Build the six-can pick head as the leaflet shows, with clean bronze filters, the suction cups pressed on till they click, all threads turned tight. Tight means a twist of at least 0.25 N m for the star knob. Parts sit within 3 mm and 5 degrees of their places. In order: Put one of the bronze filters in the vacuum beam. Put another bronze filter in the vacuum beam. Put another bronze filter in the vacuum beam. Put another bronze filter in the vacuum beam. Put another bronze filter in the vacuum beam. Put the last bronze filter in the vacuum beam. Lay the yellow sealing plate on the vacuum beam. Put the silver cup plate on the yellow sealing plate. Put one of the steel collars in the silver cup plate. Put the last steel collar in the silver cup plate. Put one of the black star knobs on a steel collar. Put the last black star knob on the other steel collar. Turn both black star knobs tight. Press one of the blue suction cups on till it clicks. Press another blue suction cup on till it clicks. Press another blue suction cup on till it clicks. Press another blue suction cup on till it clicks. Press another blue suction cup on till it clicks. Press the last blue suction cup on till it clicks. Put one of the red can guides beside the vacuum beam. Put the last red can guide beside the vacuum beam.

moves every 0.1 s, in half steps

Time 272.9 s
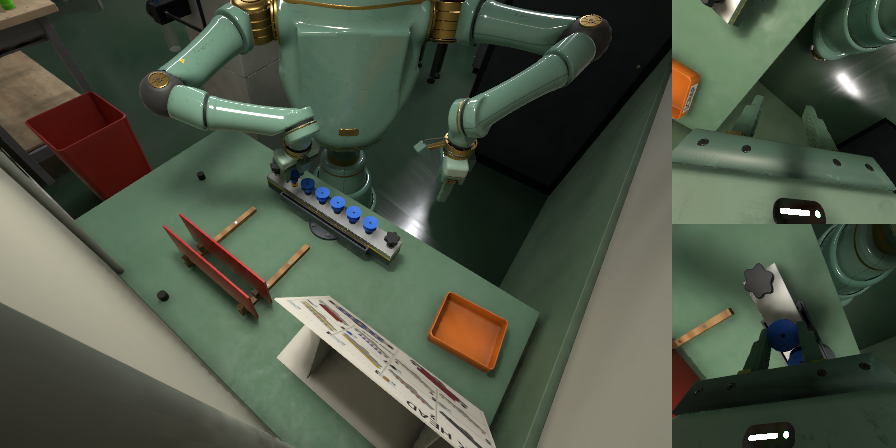C554 R474673418485596522581499559036e411605411 L570659392500600500514500599056e629582427

R499508505
R499510503
R500510500
R500510500
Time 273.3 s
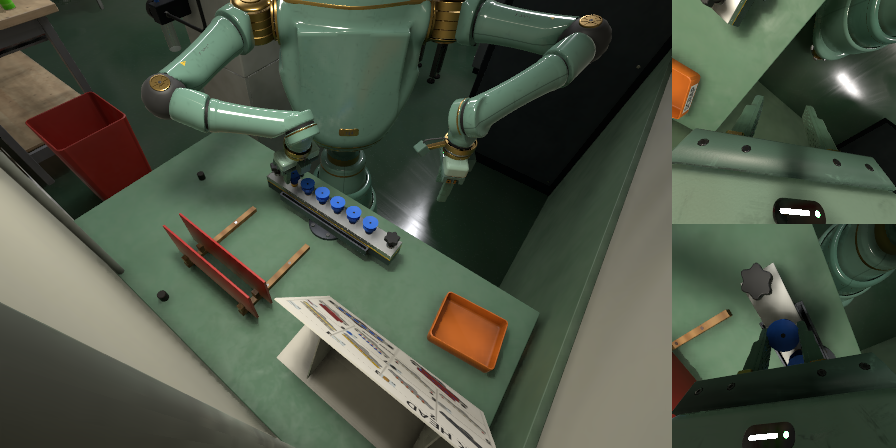C554 R474675418485596522581499559036e411607411 L570659392500600500514500599056e629582427

R500510500
R500510500
R500510500
R500512500
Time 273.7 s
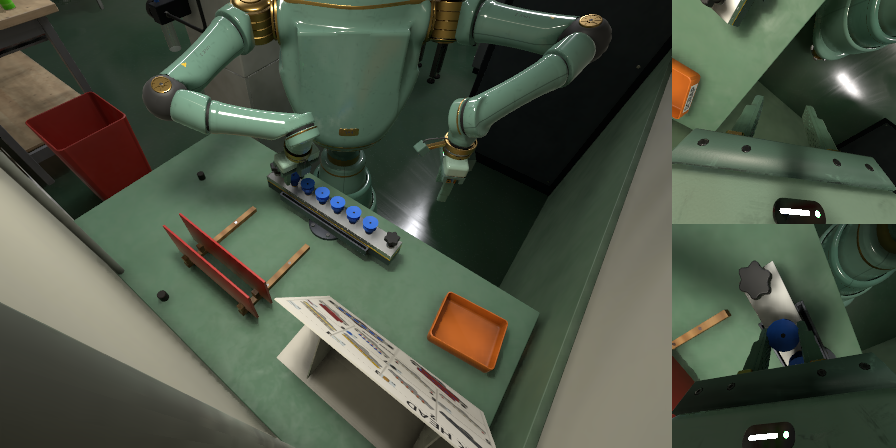C554 R474677418485596522581499559036e411608411 L570659393500600500514500599056e629582427

R498516501
R498522501
R501498497
R500498500
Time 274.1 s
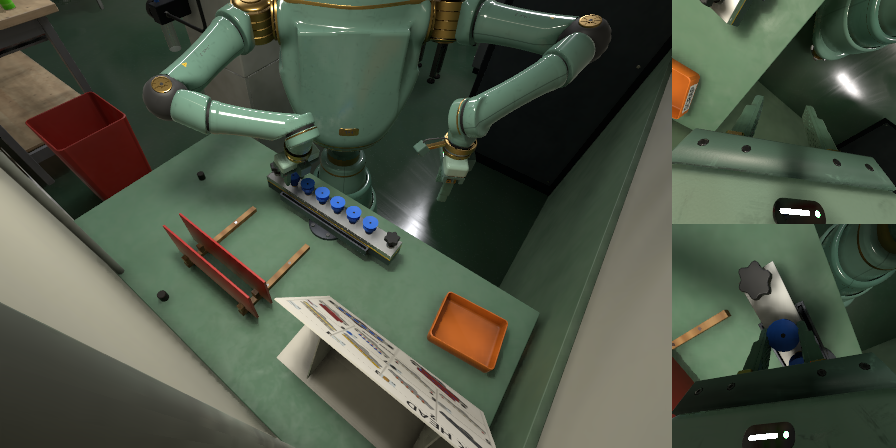C554 R474677418485596522581499559036e411608411 L570659392500600500514500599056e629582427

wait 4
R500496500
R500494500
hold
hold
R500500500
hold
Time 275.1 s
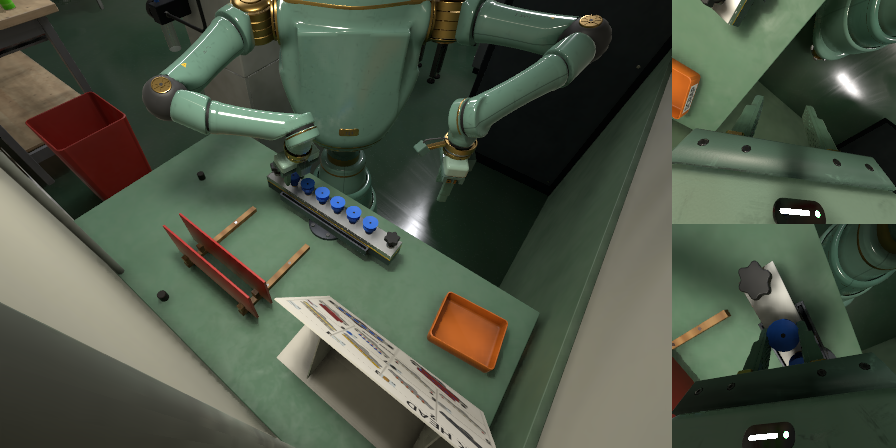C554 R474677418485596522581499559036e411608411 L570659392500600500514500599056e629582427

hold
hold
R501500502500500500514
hold
hold
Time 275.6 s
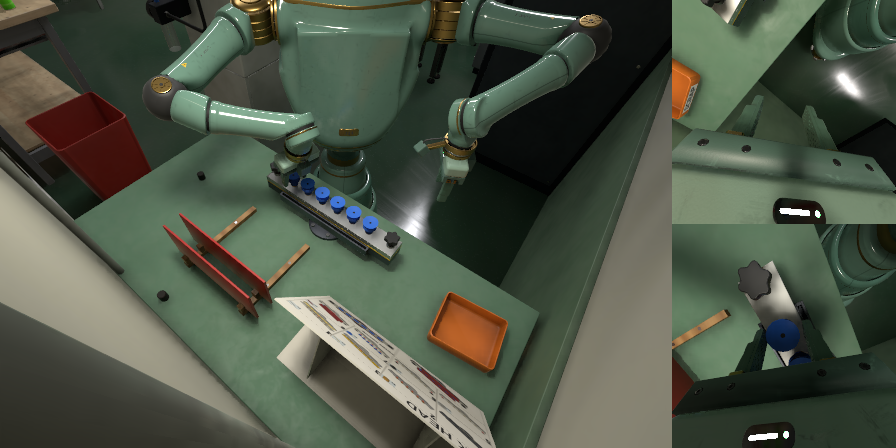C554 R474677418485596522581499559050e411608411 L570659392500600500514500599056e629582427

R498498501
R498490501
R500472500
R499460498
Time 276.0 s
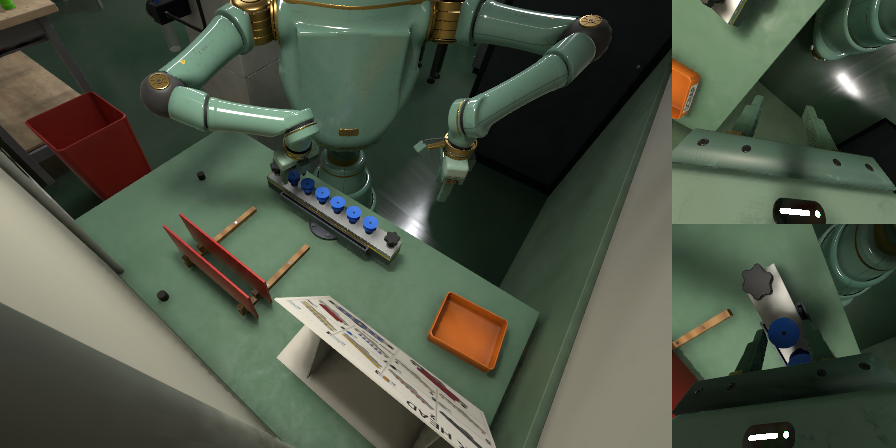C554 R474673418485596522581499559050e411606411 L570659392500600500514500599056e629582427

R497460495497498499500
R487468482
R472474460498496497500
R460480440496494493500
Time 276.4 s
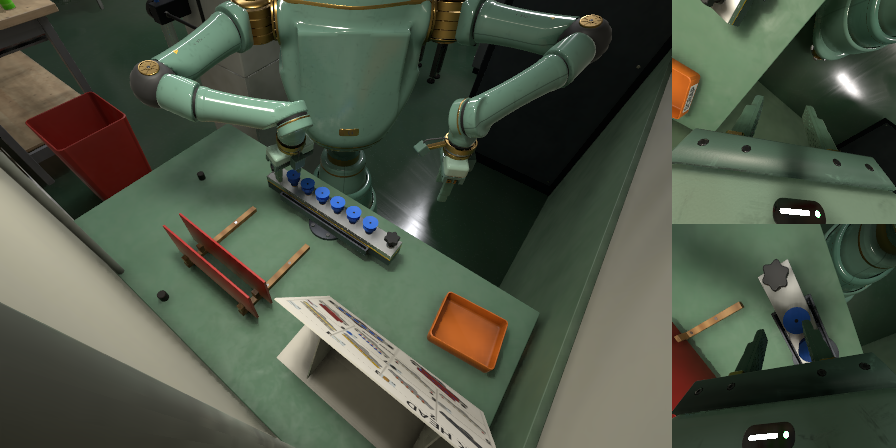C554 R470667412487597519579499561050e408601412 L570659392500600500514500599056e629582427

R450482422493490492500
R443482413492488493500
R441484410492490493500
R440486408491490492500
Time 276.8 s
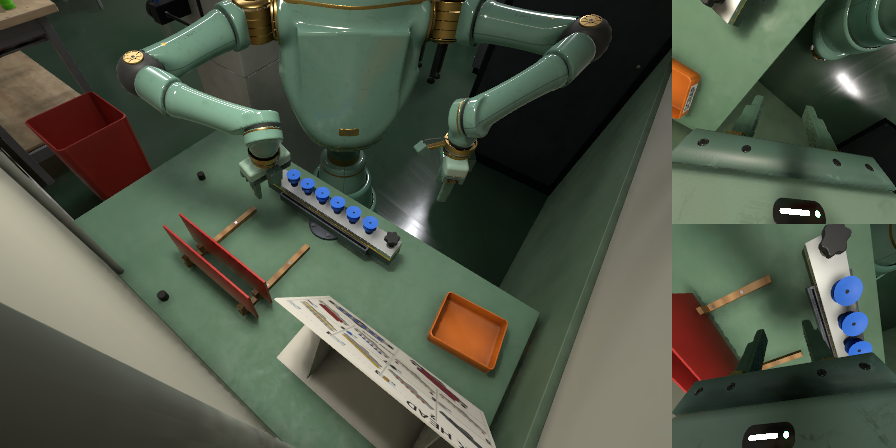C554 R458664394491599513574498567050e400599419 L570659392500600500514500599056e629582427

R440486408491488492500
R439486406490488494500
R440488408490490494500
R440488408490490494500
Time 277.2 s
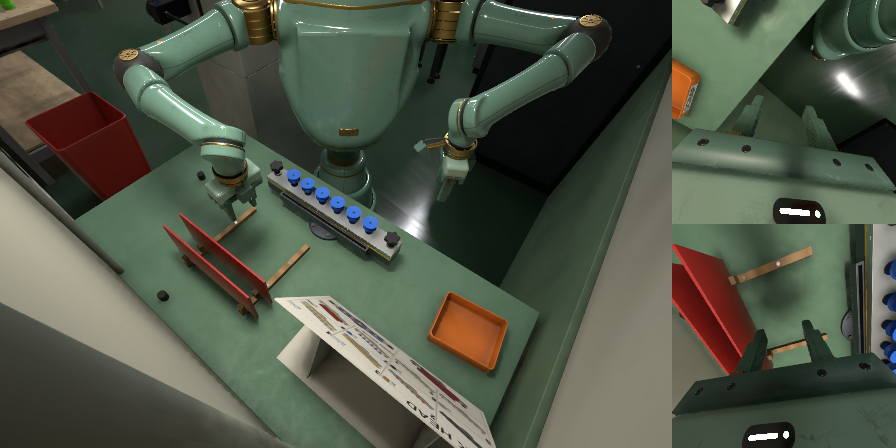C554 R446661374496600507569498573050e396600422 L570659392500600500514500599056e629582427

R441490410489490493500
R446494415490490494500
R457500434491492496500
R472506452494494497500
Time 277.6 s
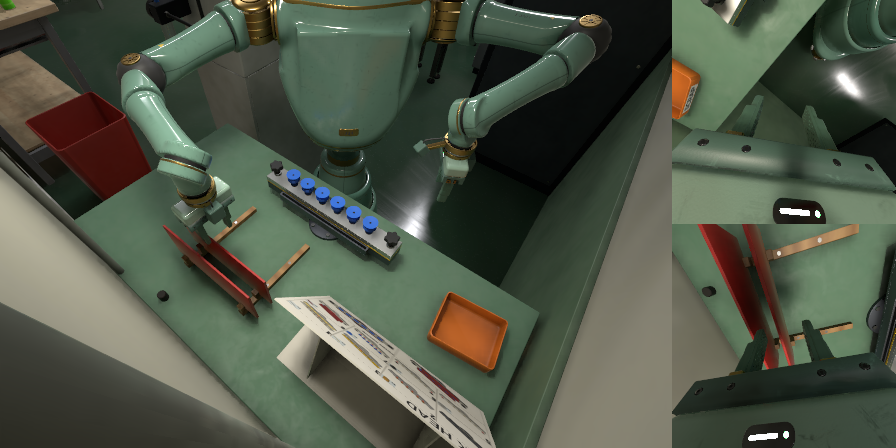C554 R435661359500600501564499577050e398602421 L570659392500600500514500599056e629582427

R486516476
R497520490
R500514500
R501504502498500501500
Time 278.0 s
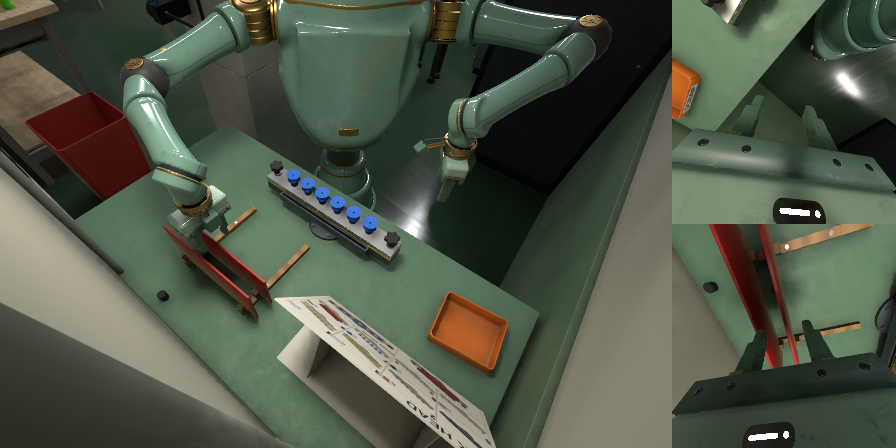C554 R434664356501600500563499577050e399604420 L570659392500600500514500599056e629582427

R501500502
hold
hold
R499514505500498500476
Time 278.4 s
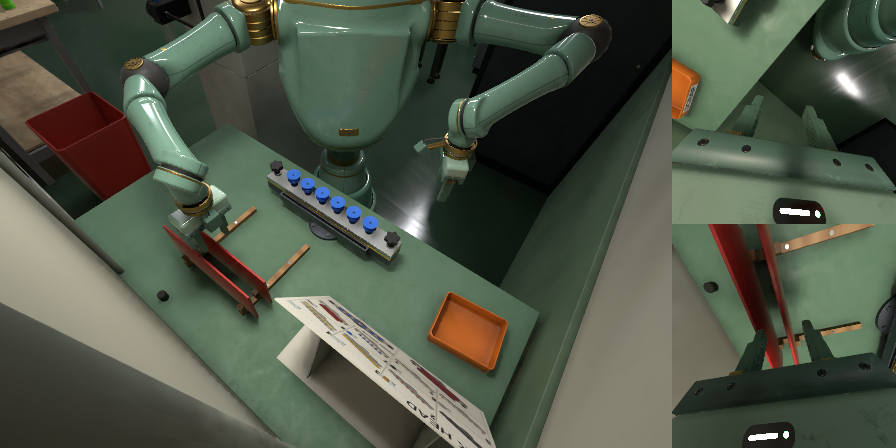C554 R434664356500600500563500578050e399604420 L570659392500600500514500599056e629582427

R496528509
R494540510500498500500
R498542504
R499538503
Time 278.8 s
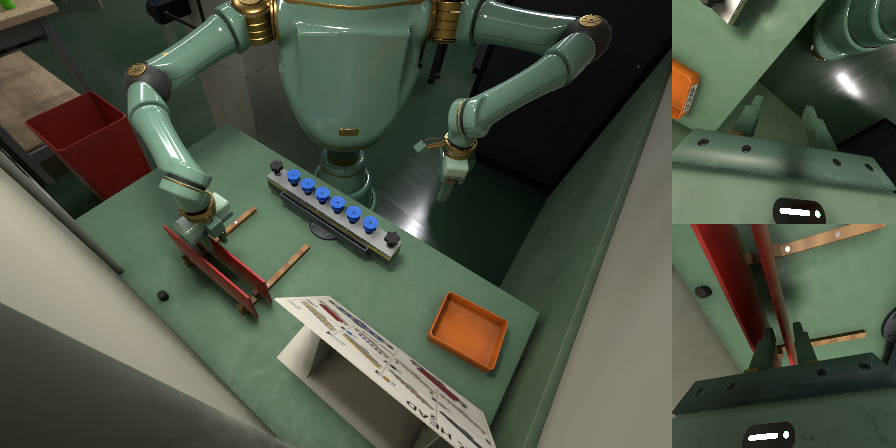C554 R434672358500600500562500578026e398607421 L570659392500600500514500599056e629582427

R501528502
R501514502
hold
hold
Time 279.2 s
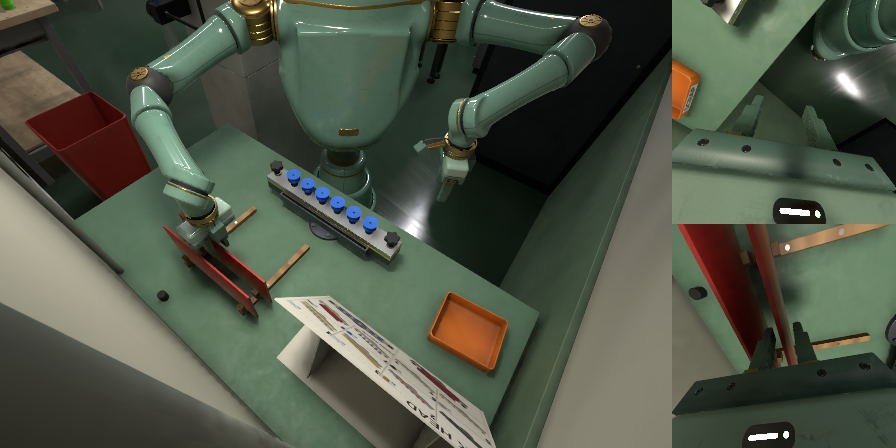C554 R434675358500600500562500578026e399609421 L570659392500600500514500599056e629582427

R498500501500500500474
hold
hold
hold
R500496500
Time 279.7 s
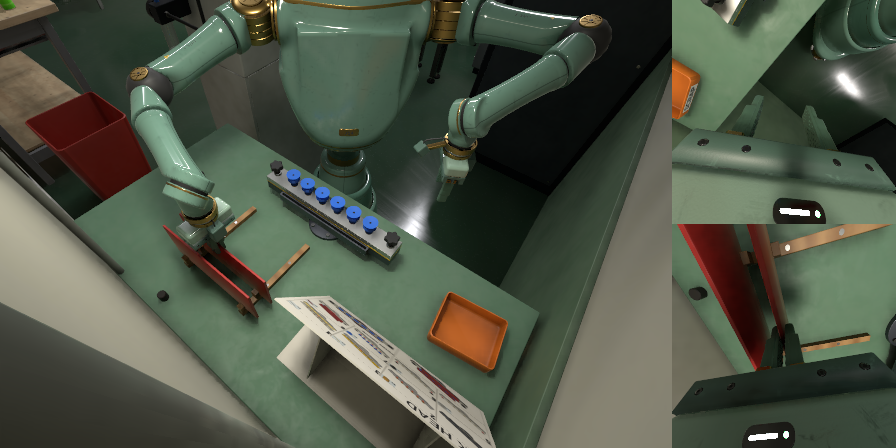C554 R434675358500600500562500578006e399609421 L570659392500600500514500599056e629582427

R500478500
R500456500
R501430502
R504414502
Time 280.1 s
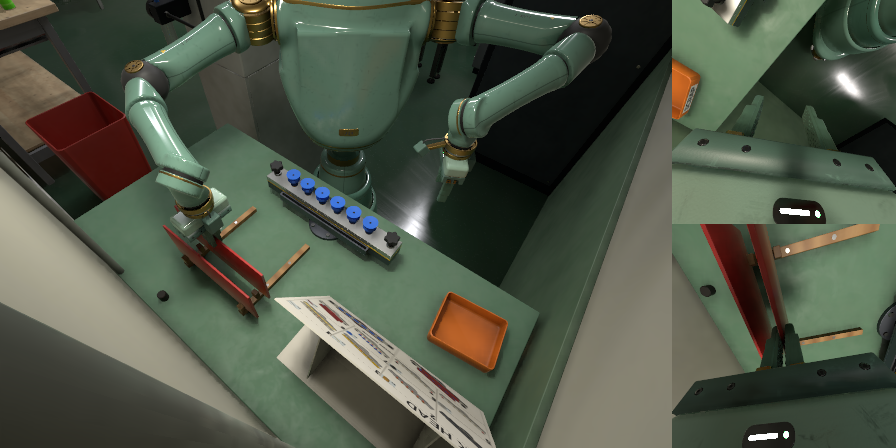C554 R433667358500600500562500578006e398606421 L570659392500600500514500599056e629582427

R507406505
R515408510
R530412520
R548424530
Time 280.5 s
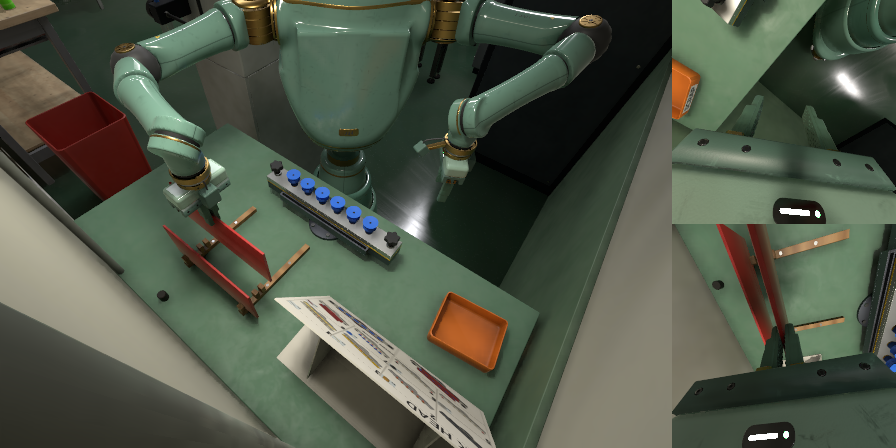C554 R438647361500600500562500578006e397597421 L570659392500600500514500599056e629582427

R561442541
R570456545
R575470549
R578478552
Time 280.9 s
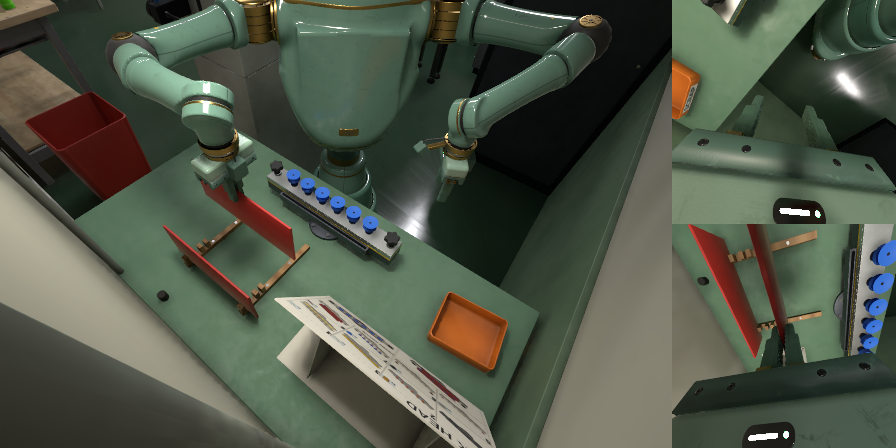C554 R452639370500600500562500578006e398591420 L570659392500600500514500599056e629582427

R582488554
R582494554
R582496554
R579498553
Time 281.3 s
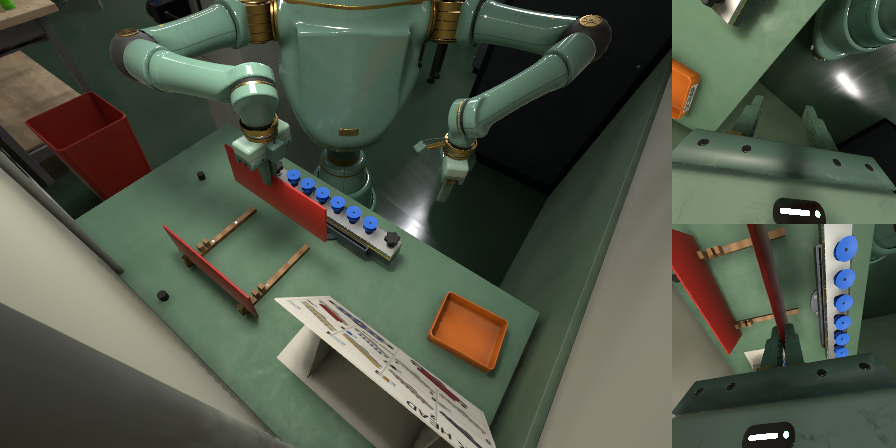C554 R469638381500600500562500578006e404587415 L570659392500600500514500599056e629582427

R579498553
R579498553
R579498553e554490469
R578500552e556492470
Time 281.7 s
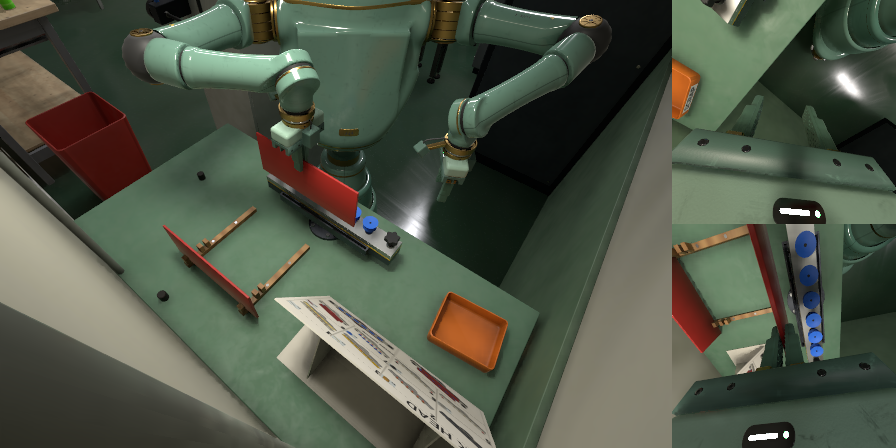C554 R485638392499600500562500578006e413584409 L570659392500600500514500599056e629582427

R578500552499500498500e562490471
R577500553
R577506553
R571516547
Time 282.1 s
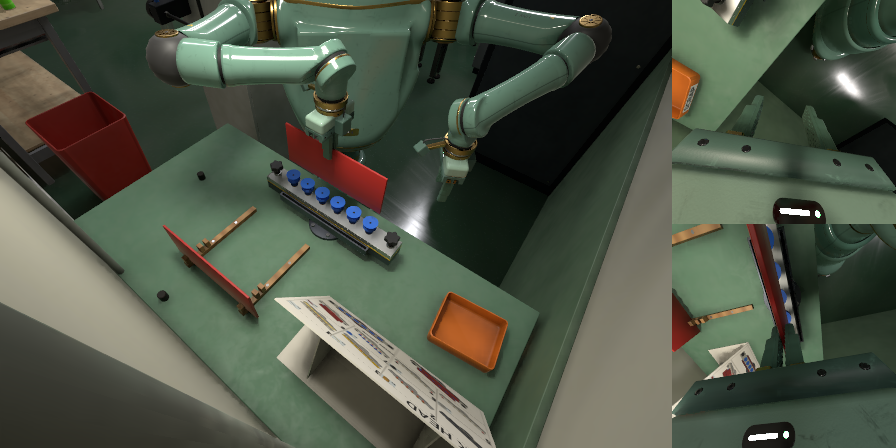C554 R501639403500600500562501578006e427582403 L570659392500600500514500599056e629582427

R555532535500500500500
R535550524
R516568512
R503578505e506566494
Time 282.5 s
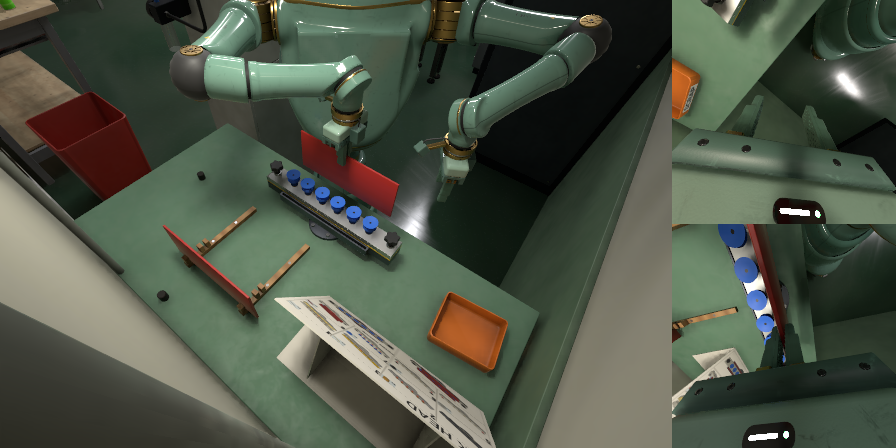C554 R508651407499600500562501578006e436587400 L570659392500600500514500599056e629582427

R498566501
R497548499
R497524499
hold
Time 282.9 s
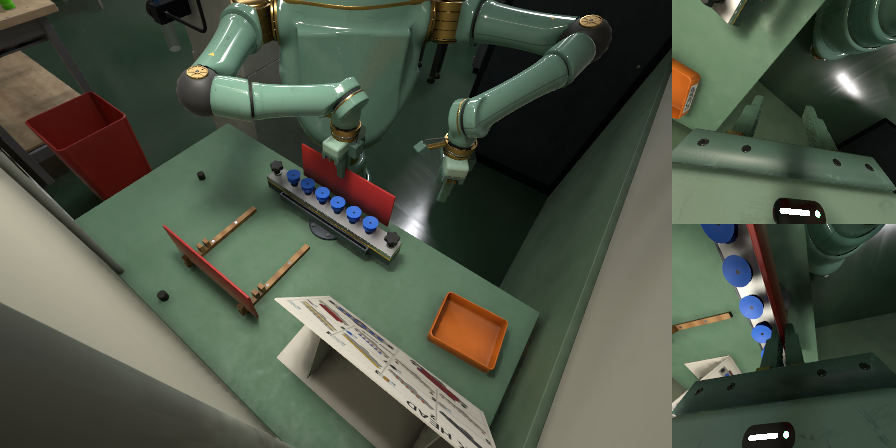C554 R508660407500600500563500578006e436596400 L570659392500600500514500599056e629582427

hold
hold
R490498499498500497500
R482500497496500493500
R477504497
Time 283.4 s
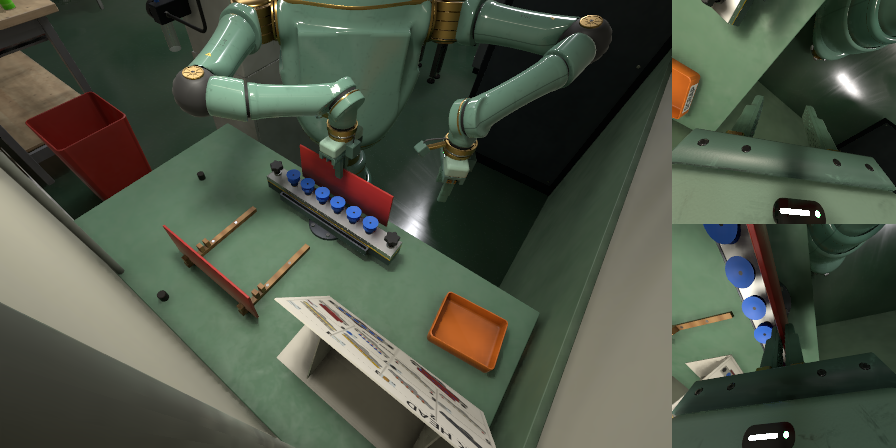C554 R506660407502600498563500578006e433597401 L570659392500600500514500599056e629582427

R480506498
hold
R498500501
hold
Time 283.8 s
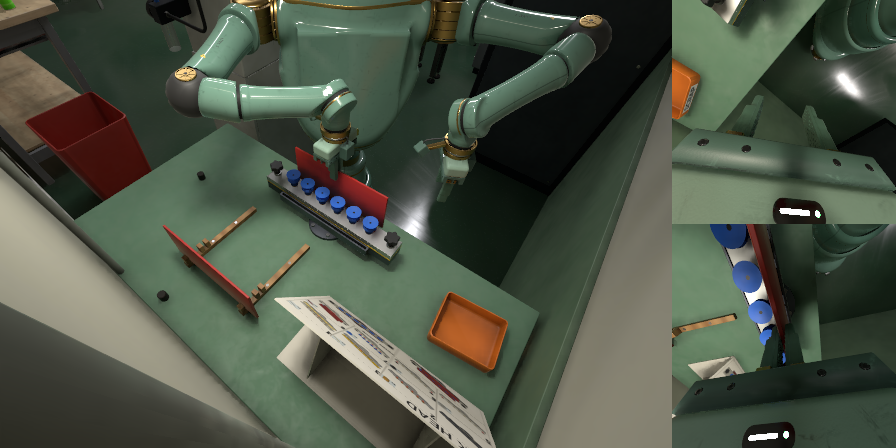C554 R503661406503600498563500578006e430598402 L570659392500600500514500599056e629582427

hold
R498498501499500498500
R500502500
R501506502
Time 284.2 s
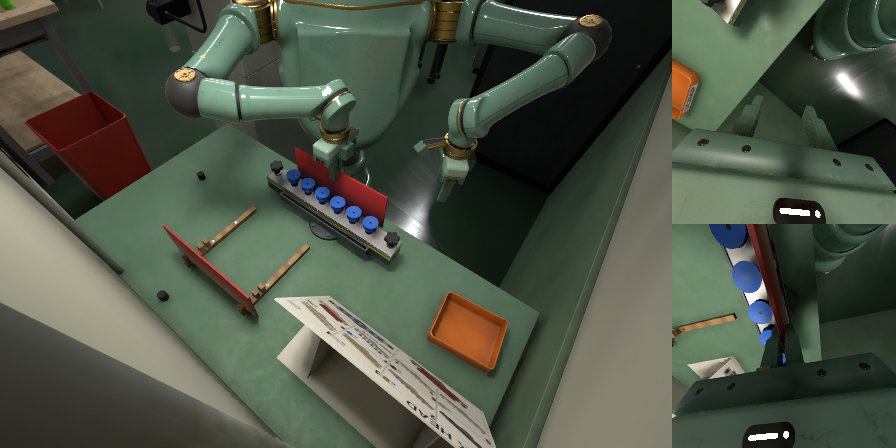C554 R503661406503600498563500578006e429599402 L570659392500600500514500599056e629582427

R500508500
R498508501
R498510501
R496506505
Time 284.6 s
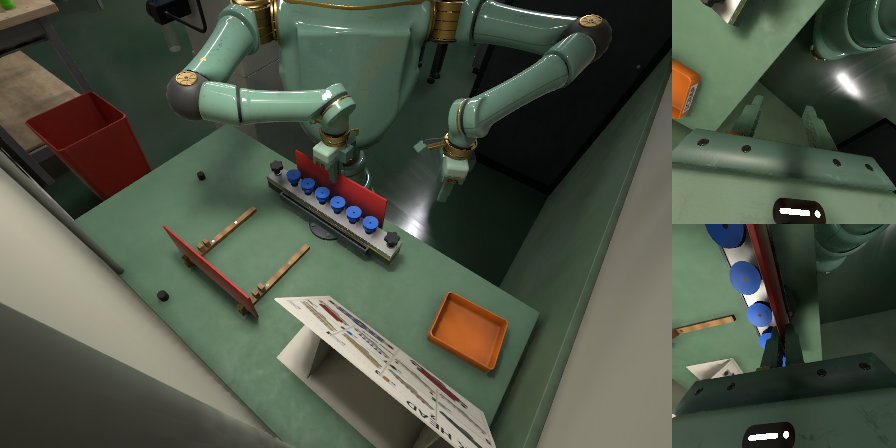C554 R503664406503600498563500578006e429600402 L570659392500600500514500599056e629582427

R494502506
R491498508
R491498508
R491498508
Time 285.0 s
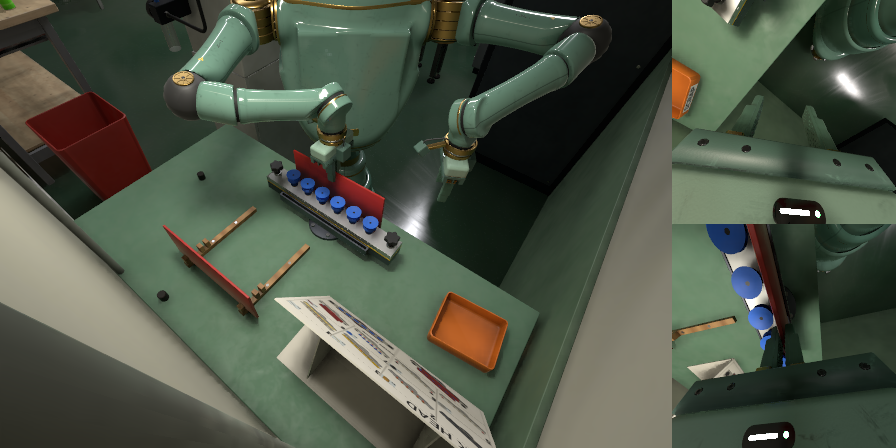C554 R502663407505600497563500578006e427601402 L570659392500600500514500599056e629582427

R501498502501500502500
hold
hold
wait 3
R499500503501500502500
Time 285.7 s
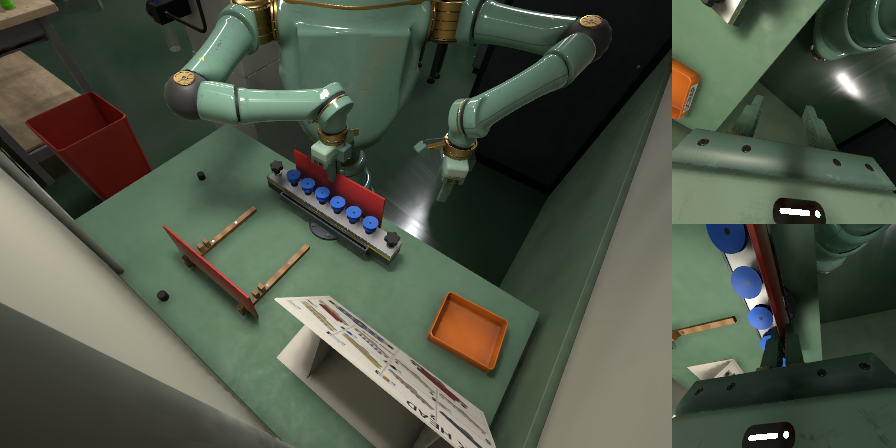C554 R502663407504600497563500578006e428600402 L570659392500600500514500599056e629582427

R500504500502500503500
R502508499503500505500
R502510499505500504500
R502508499505500504500
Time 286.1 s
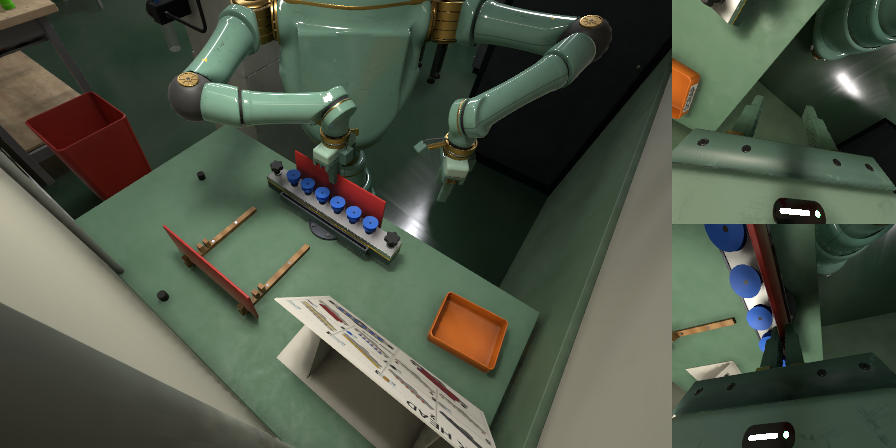C554 R503665407501600499563500578006e430601402 L570659392500600500514500599056e629582427

R502508499503500505500
R502508499503500505500
R502510499503500505500
R502508499503500505500
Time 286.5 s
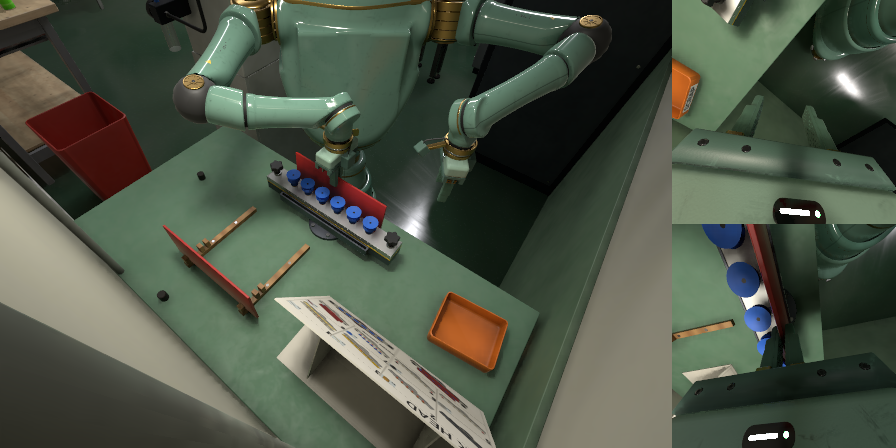C554 R504667406499600502562500578006e432602401 L570659392500600500514500599056e629582427

R500508500
R498508501
R498510501
R498510501
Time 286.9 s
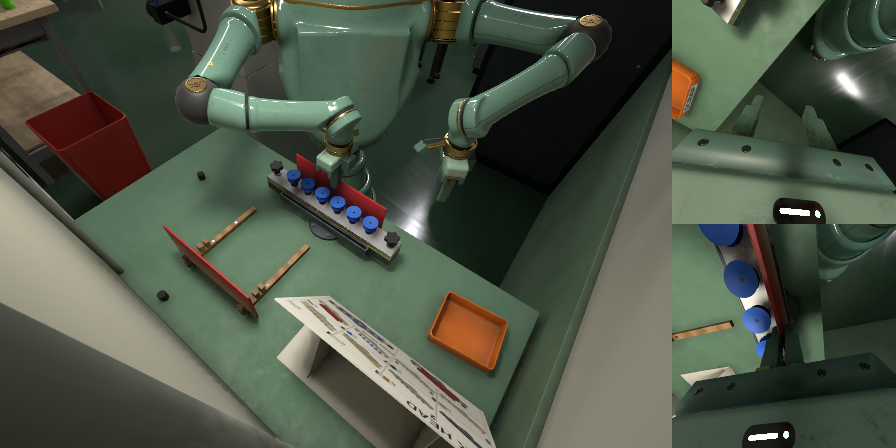C554 R504669406498600502562500578006e433603401 L570659392500600500514500599056e629582427

R498510501
hold
R500498500500500500500
R500498500501500502500
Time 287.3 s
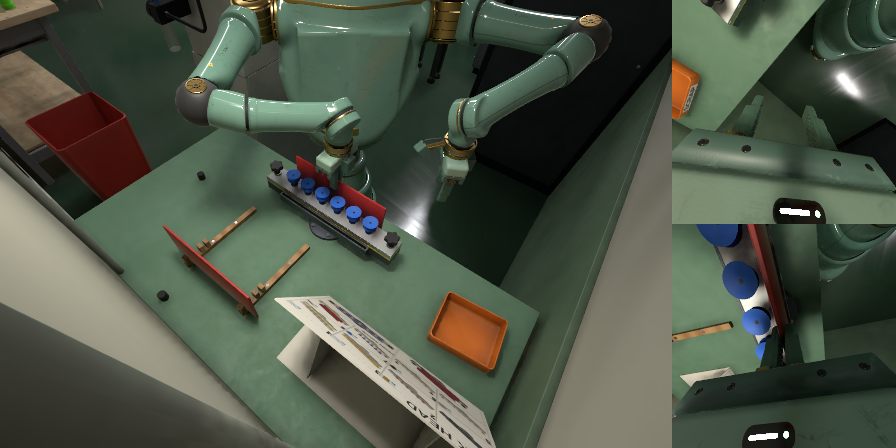C554 R503670406498600502562500578006e433603401 L570659392500600500514500599056e629582427

hold
hold
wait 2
R500500500501500502520
hold
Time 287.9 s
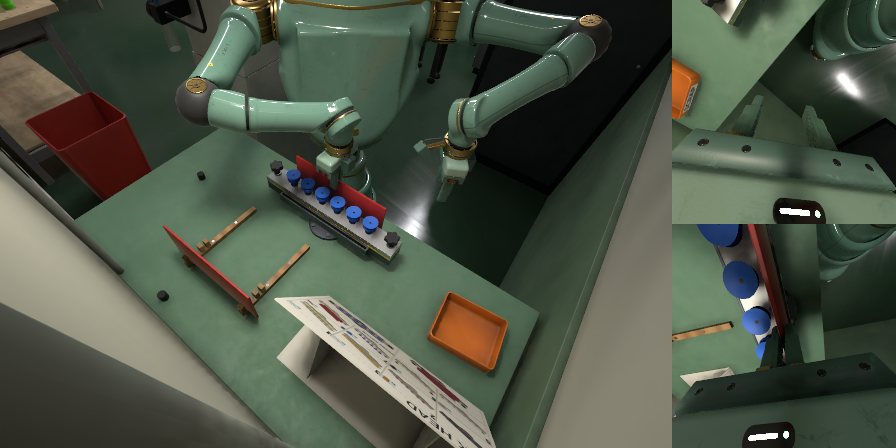C554 R504670406498600502562500578017e433603401 L570659392500600500514500599056e629582427

hold
hold
hold
R499488503
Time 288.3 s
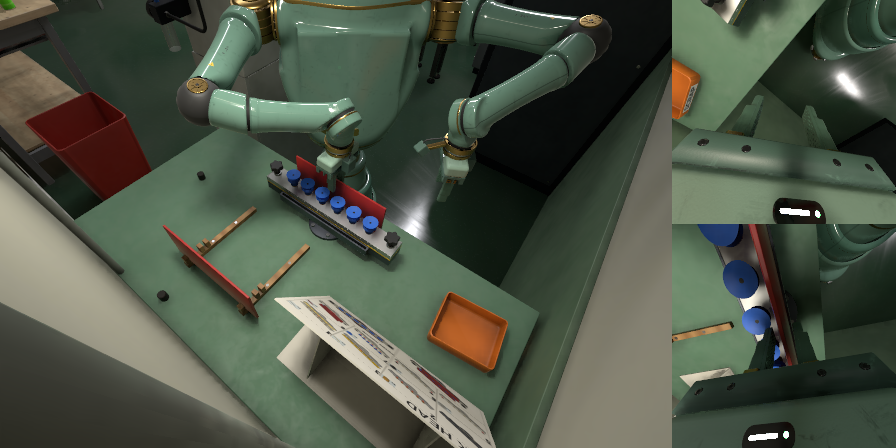C554 R504670406497600502562500578026e433603401 L570659392500600500514500599056e629582427

R501468502
R499444498
R496428498
R485430490
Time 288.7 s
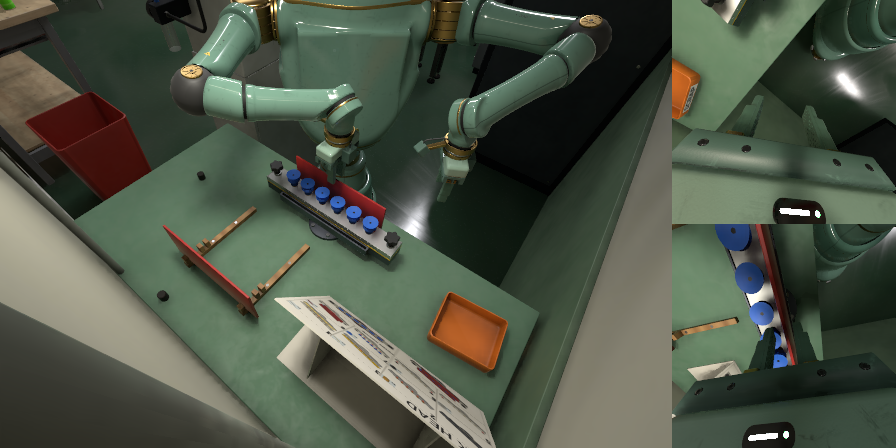C554 R503659406497600502562500578026e433595401 L570659392500600500514500599056e629582427

R468444477
R445462458500500500500
R426480444
R412492435e421514532
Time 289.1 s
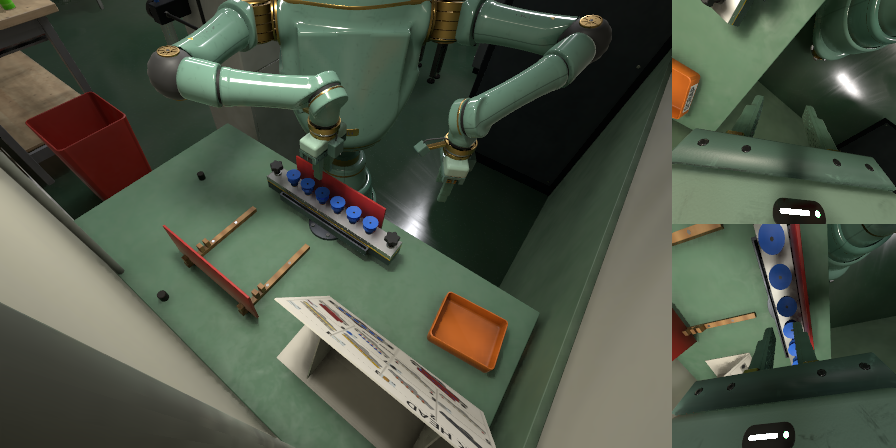C554 R493651397498600502562500578026e422590404 L570659392500600500514500599056e629582427

R408498433
R410498432498500501500
R410498432
R410500432
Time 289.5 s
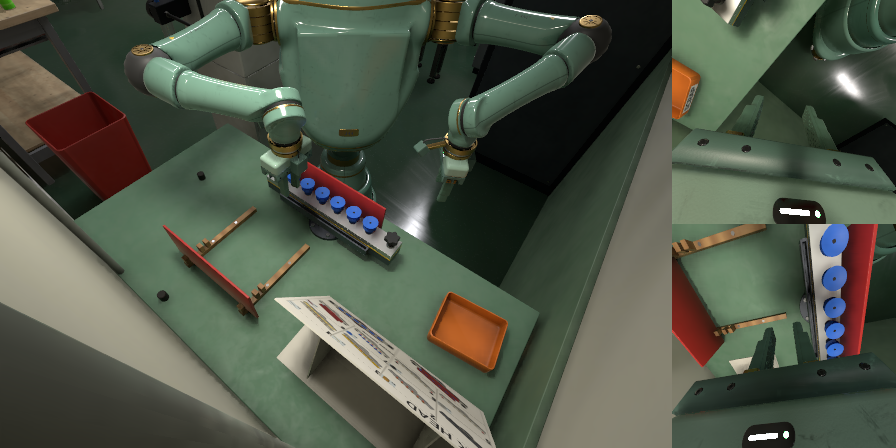C554 R474651383498600502562500578026e408593411 L570659392500600500514500599056e629582427

R410500432498498501500
R410500432
R407498431497500499500
R411500434
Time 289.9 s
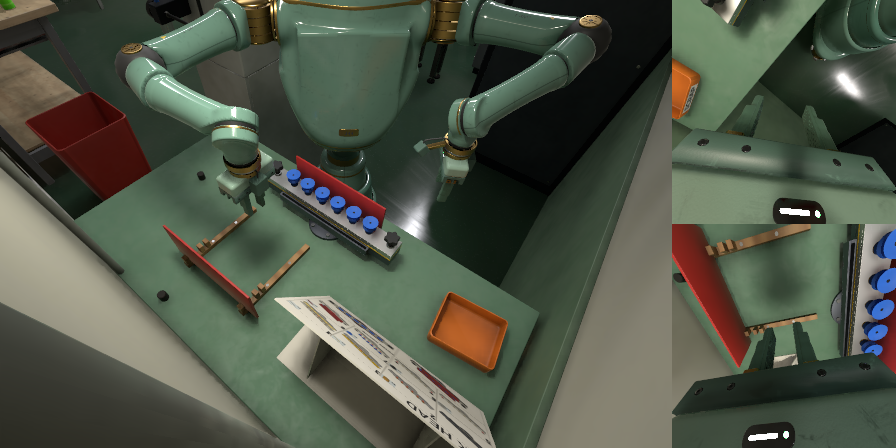C554 R455651368499600501562500579026e402595417 L570659392500600500514500599056e629582427

R408504433
R410512432
R413520433498498501500
R425532442
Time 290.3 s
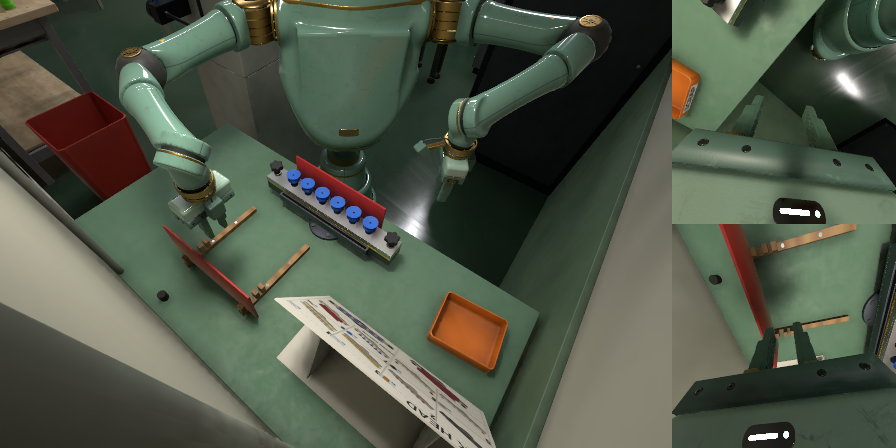C554 R436653354499600501561500579026e401598417 L570659392500600500514500599056e629582427

R442544455
R466550473
R487546489
R498532497
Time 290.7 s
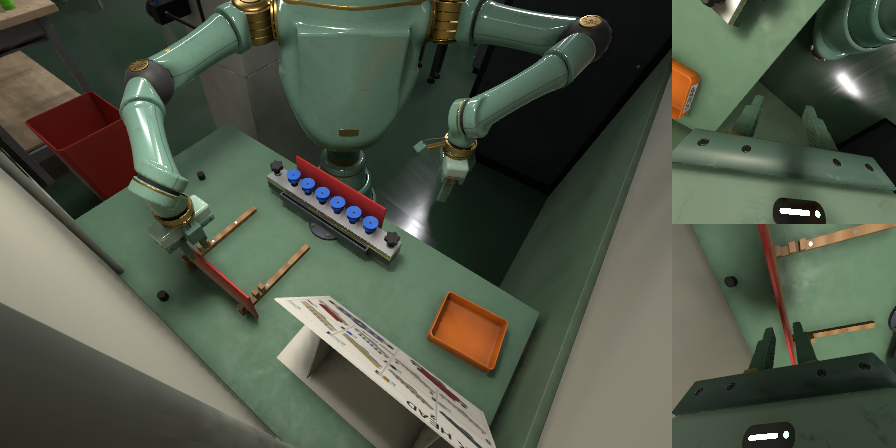C554 R427663348499600501561500579026e403603416 L570659392500600500514500599056e629582427

hold
hold
hold
R501502502
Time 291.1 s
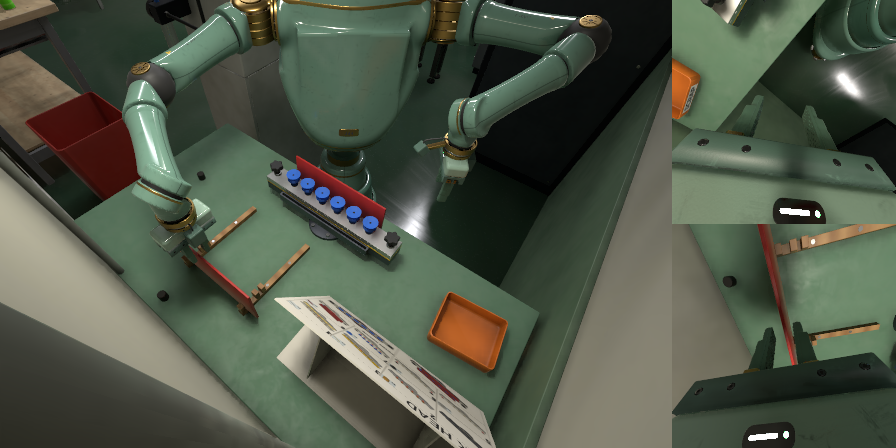C554 R427665348499600500561501579026e404604416 L570659392500600500514500599056e629582427

R501512502
R502526499499502498500
R502536499
R503542501499502498500
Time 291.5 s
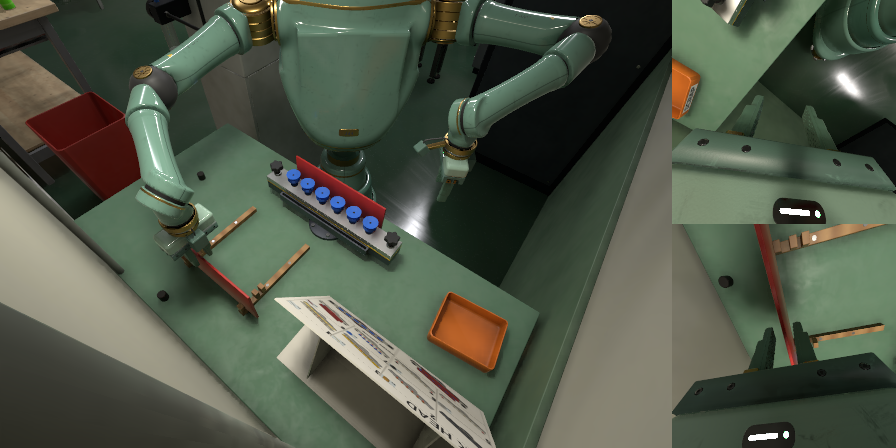C554 R428669348499600500562500579026e404606416 L570659392500600500514500599056e629582427

R501534502
R500524500
R500512500
hold
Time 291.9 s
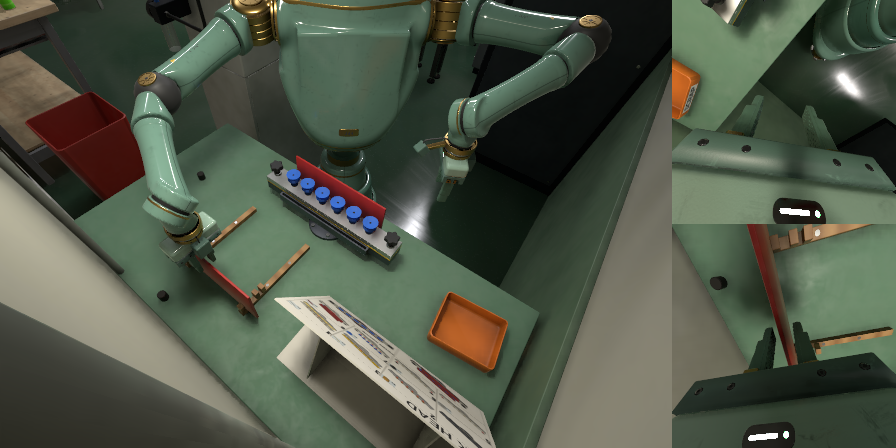C554 R428675347500600500562500578026e405609416 L570659392500600500514500599056e629582427

hold
hold
R500498500499500498474
hold
hold
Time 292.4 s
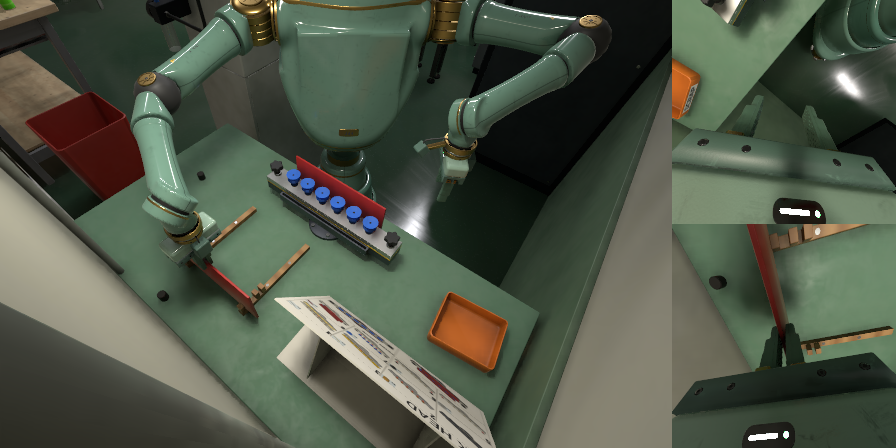C554 R428675347501600499562500578005e405609416 L570659392500600500514500599056e629582427

hold
R499488503
R499470503
R501458502
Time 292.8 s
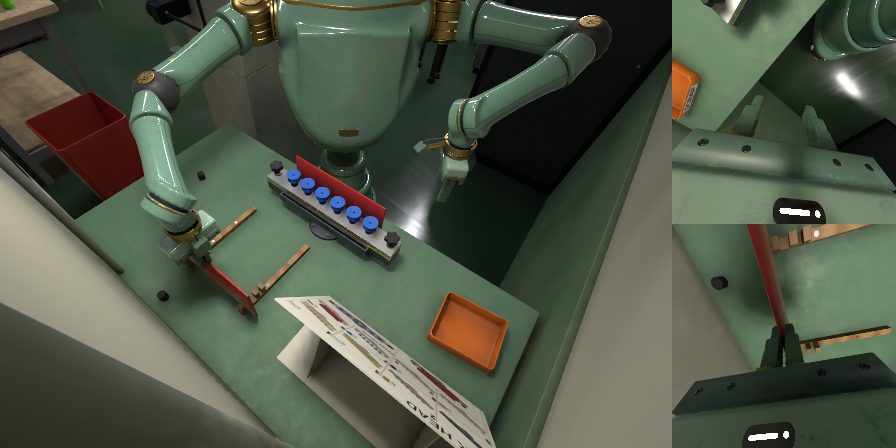C554 R428673348501600499562500578006e404608416 L570659392500600500514500599056e629582427

R506456503
R518462511
R539470524
R556478537
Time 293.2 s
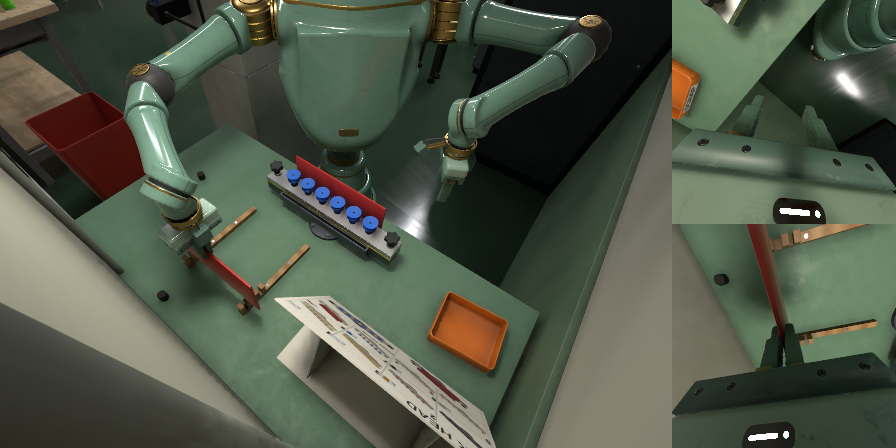C554 R430666349500600499562500578006e402605417 L570659392500600500514500599056e629582427

R570482545
R578484547502502499500
R581486548
R579486549
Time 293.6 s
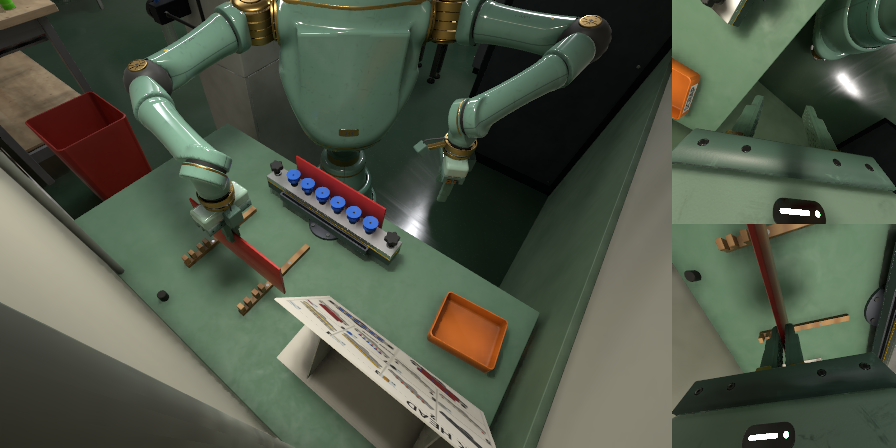C554 R447662359500600499563500578006e402603417 L570659392500600500514500599056e629582427

R579486549
R580486551
R580490551
R580488551
